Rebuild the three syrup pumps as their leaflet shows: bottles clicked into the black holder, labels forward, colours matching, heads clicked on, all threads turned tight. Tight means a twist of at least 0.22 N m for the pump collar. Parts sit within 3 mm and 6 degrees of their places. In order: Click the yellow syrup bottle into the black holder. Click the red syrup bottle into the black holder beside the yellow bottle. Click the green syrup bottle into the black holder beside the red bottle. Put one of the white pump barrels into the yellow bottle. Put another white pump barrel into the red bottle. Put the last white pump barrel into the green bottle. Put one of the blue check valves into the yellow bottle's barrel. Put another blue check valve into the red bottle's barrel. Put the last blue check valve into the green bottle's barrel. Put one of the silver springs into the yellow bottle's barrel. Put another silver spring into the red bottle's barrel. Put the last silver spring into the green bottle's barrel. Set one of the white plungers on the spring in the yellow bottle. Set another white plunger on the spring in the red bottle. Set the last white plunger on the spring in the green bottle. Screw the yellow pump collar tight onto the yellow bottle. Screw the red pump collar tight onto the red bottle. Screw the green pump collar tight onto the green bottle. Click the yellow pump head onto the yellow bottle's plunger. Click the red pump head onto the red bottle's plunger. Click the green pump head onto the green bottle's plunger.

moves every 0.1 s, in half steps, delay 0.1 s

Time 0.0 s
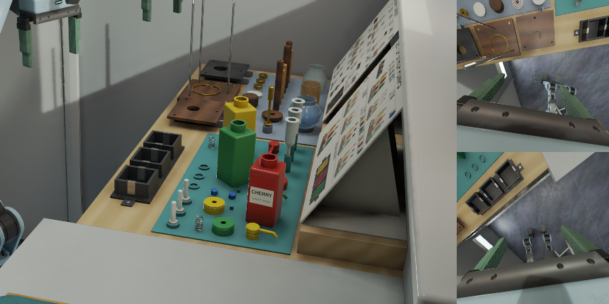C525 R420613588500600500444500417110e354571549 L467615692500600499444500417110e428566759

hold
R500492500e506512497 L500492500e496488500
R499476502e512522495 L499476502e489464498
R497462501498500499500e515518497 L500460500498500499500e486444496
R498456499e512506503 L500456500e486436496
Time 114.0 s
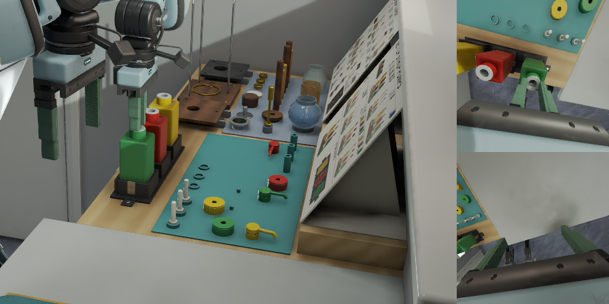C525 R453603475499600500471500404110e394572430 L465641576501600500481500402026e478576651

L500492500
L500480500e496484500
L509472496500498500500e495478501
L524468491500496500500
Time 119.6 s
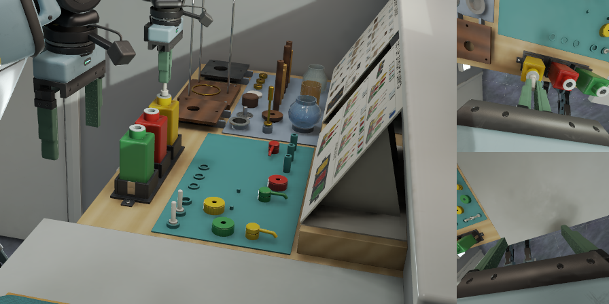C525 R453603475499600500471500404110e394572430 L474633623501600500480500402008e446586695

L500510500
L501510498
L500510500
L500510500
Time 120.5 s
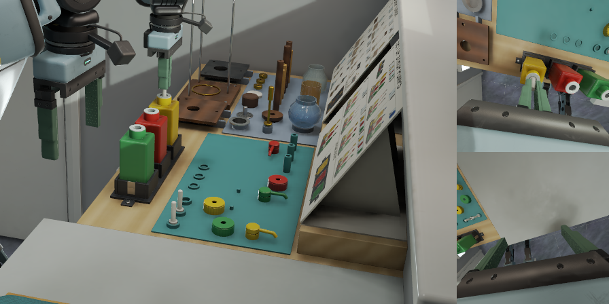C525 R453603475499600500471500404110e394572430 L474637623501600500480500402008e446587695

hold
hold
hold
L500492500
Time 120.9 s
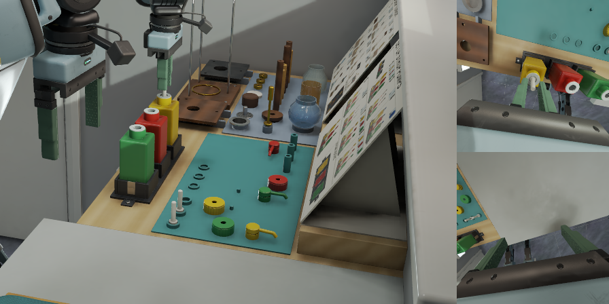C525 R453603475499600500471500404110e394572430 L474637623501600500480500402022e446587695

L500476500
L502454497
L502432489e511472488
L505436471500500500503e527458474
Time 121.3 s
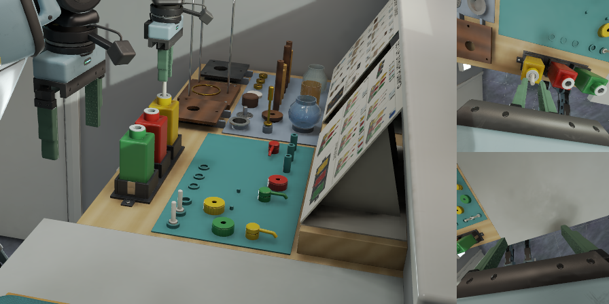C525 R453603475499600500471500404110e394572430 L475627622501600499480500402022e447584694

L511462449
L516498424
L521534404
L523556391
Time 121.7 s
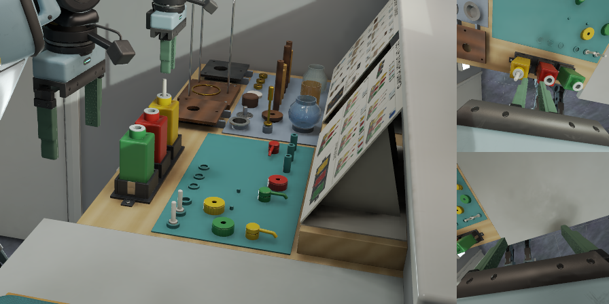C525 R453603475499600500471500404110e394572430 L477624610501600500480500402022e455577686

L523562388
L523562388e570500395
L523562388e561504390
L523564388e554516386
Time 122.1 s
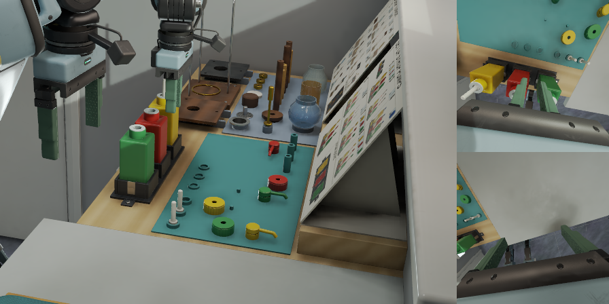C525 R453603475499600500471500404110e394572430 L482637586500600500480500402025e472576665

L524564387e546522384
L521562395
L518562409
L515552430498500499500
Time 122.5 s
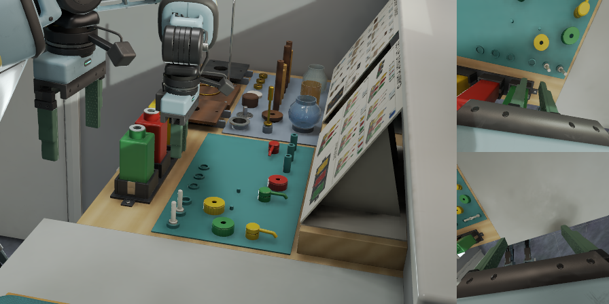C525 R453604475499600500471500404110e394572430 L486650562500600500480500402025e482580641

L511540458
L508524479
hold
hold
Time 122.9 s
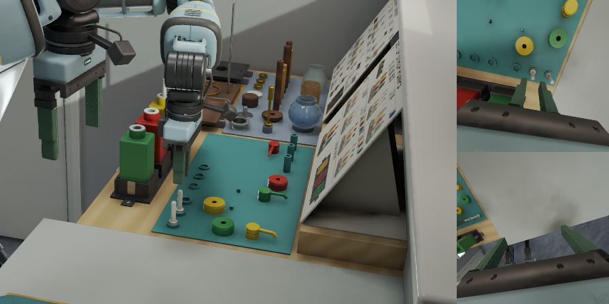C525 R453603475499600500471500404110e394572430 L488657554500600500480500402025e484585629

hold
L500516500
L500532500
L500540500e501516494
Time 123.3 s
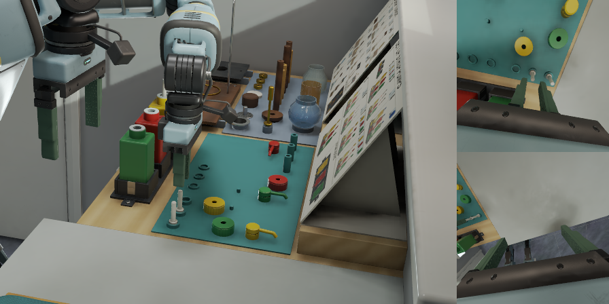C525 R453603475499600500471500404110e394572430 L488660554501600500480500402025e484586629

L500538500e501516494
L498532499e501516494
L499526502500500500475e500510496
L502510501e500504500
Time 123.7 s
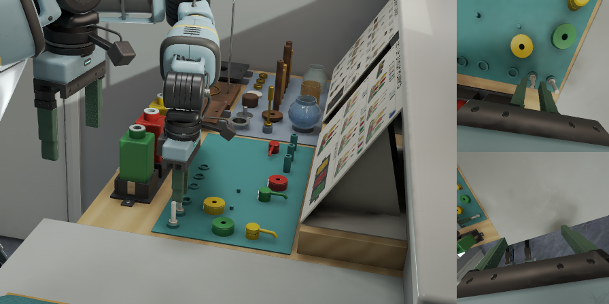C525 R453603475499600500471500404110e394572430 L488667554500600500480500402025e484590628

L500504500
hold
L498498499
L497486501
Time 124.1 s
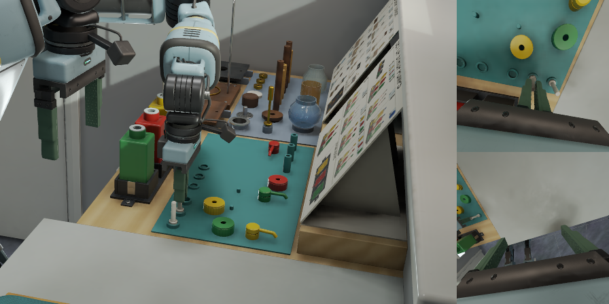C525 R453603475499600500471500404110e394572430 L489668554501600500480500402008e484590628

L497468505
L491442520
L485422538
L477412556e485446565
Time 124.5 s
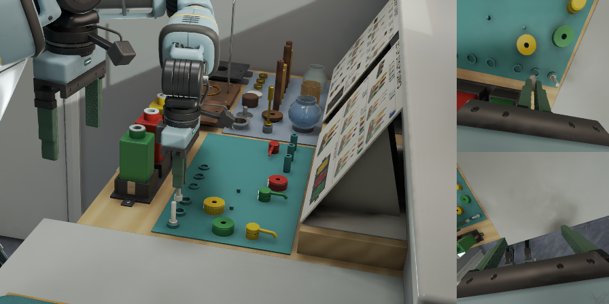C525 R453603475499600500471500404110e394572430 L487659557501600499480499402008e484587631

L472410574e479446576
L467414582e471454587
L464422587e465466593
L461430595e457474600
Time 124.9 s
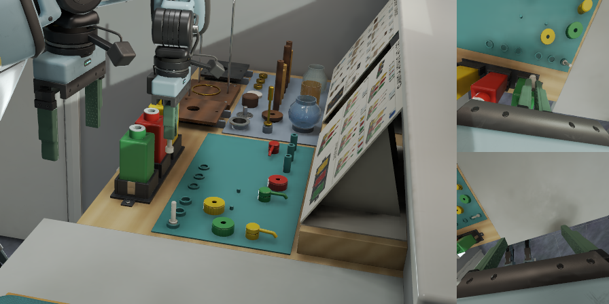C525 R453604475499600500471500404110e394572430 L481640573501600499480499402008e479576647

L459444599e450484598
L460468594
L466488584
L476500558
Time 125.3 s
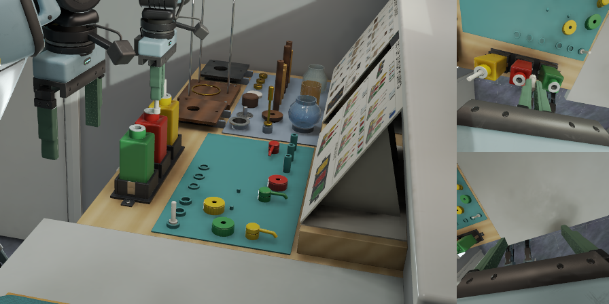C525 R453603475499600500471500404110e394572430 L472630593501600499480499402008e469573669

L487506531
L495506513
hold
hold
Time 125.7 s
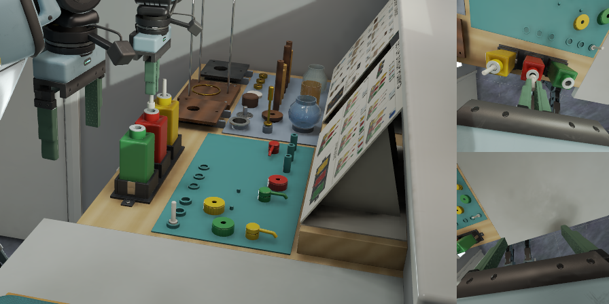C525 R453603475499600500471500404110e394572430 L470631599501600500480500402008e464576677

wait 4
L500502500
L500506500
L502510501
L502510501
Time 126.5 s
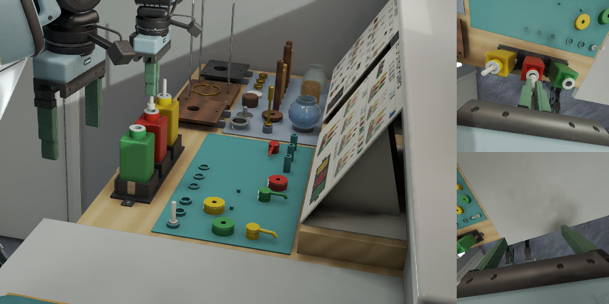C525 R453603475499600500471500404110e394572430 L470632599501600500480500402008e464576677

L500510500
L500510500
L500510500
L500510500
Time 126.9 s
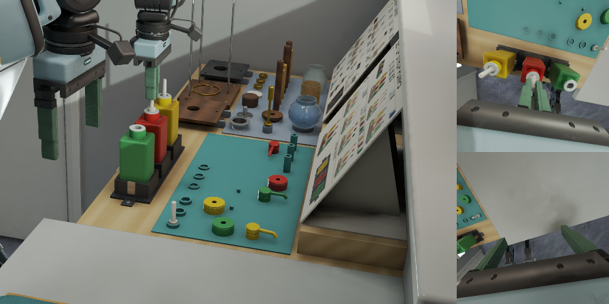C525 R453603475499600500471500404110e394572430 L470634599501600500480500402008e464577677

L500510500
L500508500
L500506500
L500504500
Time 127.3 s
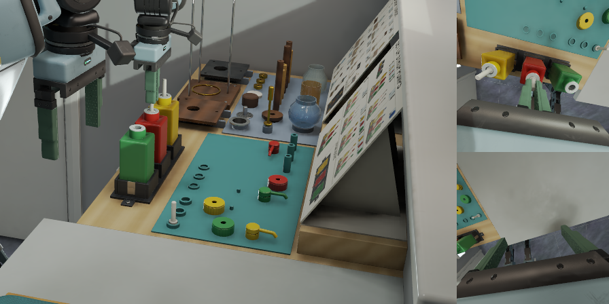C525 R453603475499600500471500404110e394572430 L470636599501600500480500402008e464578677

hold
hold
L500500500500500500515
hold
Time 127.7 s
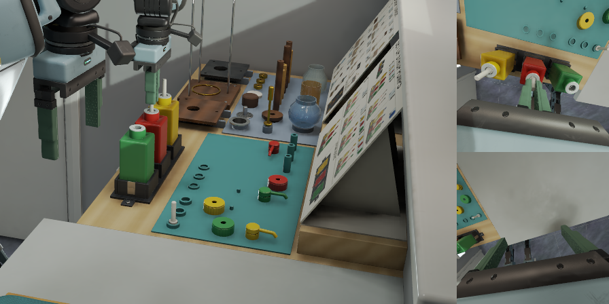C525 R453603475499600500471500404110e394572430 L470637599501600500480500402017e465578677

hold
hold
L500498500
L500486500
L501470498
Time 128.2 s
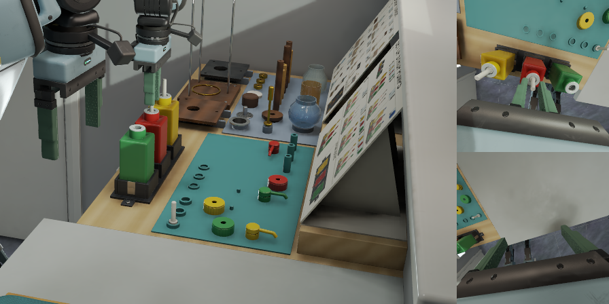C525 R453603475499600500471500404110e394572430 L470636599501600500480500402023e465578677

L501448494
L504436486e502466485
L510452467e513460466
L517478447502500501503e529470445
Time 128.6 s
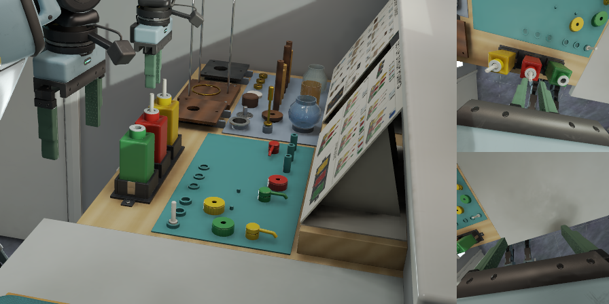C525 R453603475499600500471500404110e394572430 L470625597501600499480500402023e464574675

L521514427
L525542413
L526558407
L526562407
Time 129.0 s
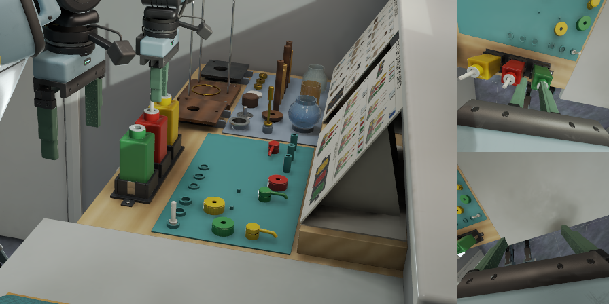C525 R453603475499600500471500404110e394572430 L476631578500600501480500402026e475571655

L528564408e536522405
L527562409e528520408
L526562407
L527562409
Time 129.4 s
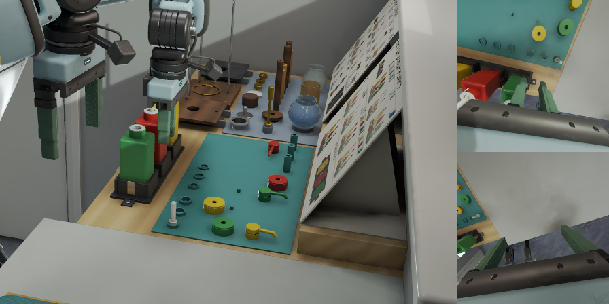C525 R453603475499600500471500404110e394572430 L481642560500600501480501402026e481575639

L524562419
L519556435
L513544457
L509530475
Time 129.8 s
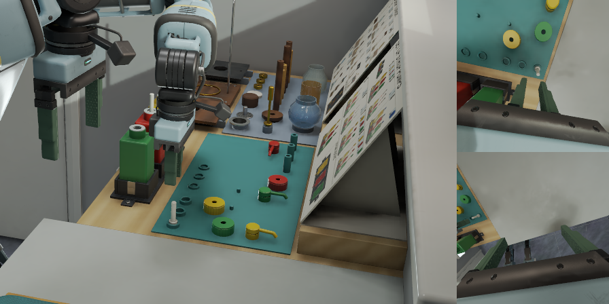C525 R453603475499600500471500404110e394572430 L485656544500600501480501402026e484584619

L503516490
L501506498
hold
hold
L500514500e500500500
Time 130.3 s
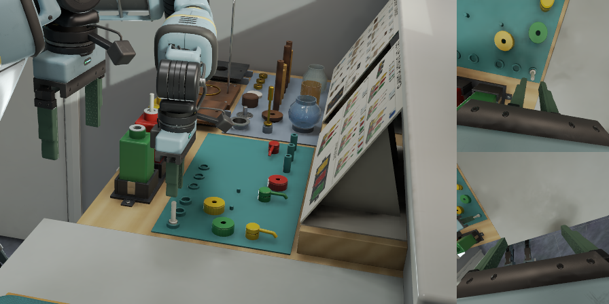C525 R453603475499600500471500404110e394572430 L486658542500600500480500402026e484586618

L500530500
L500540500
L500540500
L500532500
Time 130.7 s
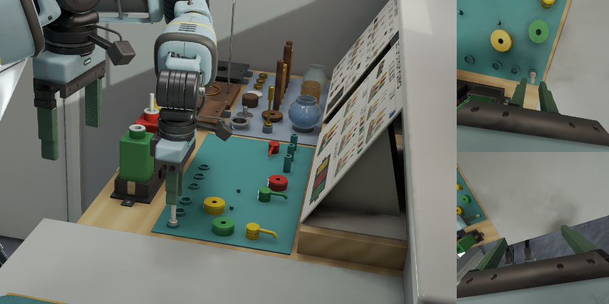C525 R453603475499600500471500404110e394572430 L486663542500600500480500402026e484588617

L500522500
L500512500
hold
hold
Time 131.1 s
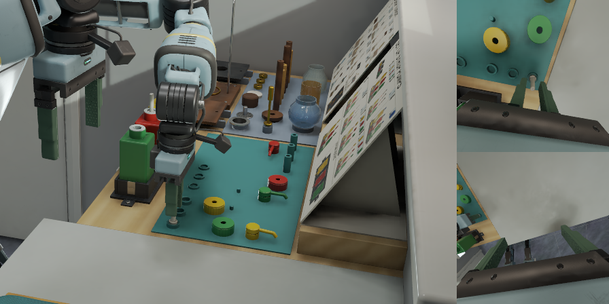C525 R453603475499600500471500404110e394572430 L486668542500600500480500402026e484591616

L500500500500500500475
hold
hold
hold
